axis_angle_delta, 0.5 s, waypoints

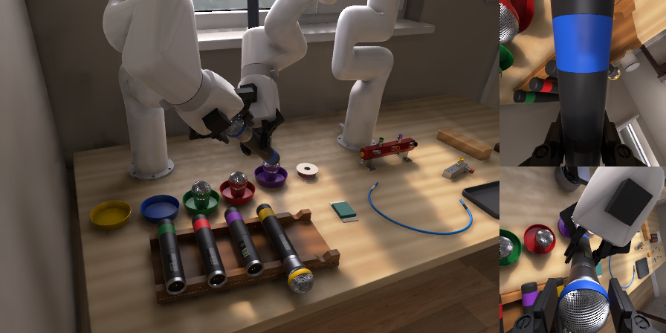R 352 -174 256, -43 60 -68, 13 78 61, 56. L 305 -109 184, 71 -22 -67, 55 77 32, 34. Camera 1023 -362 585, -81 27 -52, 30 95 4

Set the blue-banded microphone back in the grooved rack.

right position: 0.0 -0.1 0.0; rotation: 0.42 -0.61 0.67 10.5; gripper: 1.6
left position: 0.0 0.0 0.1; rotation: -0.78 -0.63 0.03 0.1; gripper: 0.0
